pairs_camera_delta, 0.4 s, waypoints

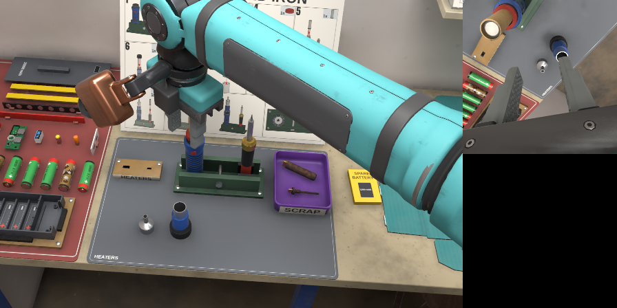R -71 -36 818, -5 64 77, 73 55 -41, 40. Camera 814, 5 -64 -77

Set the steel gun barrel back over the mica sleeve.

position x=-14 y=+110 z=+46 rotation rx=+0.5 ry=-5.6 rz=-6.5
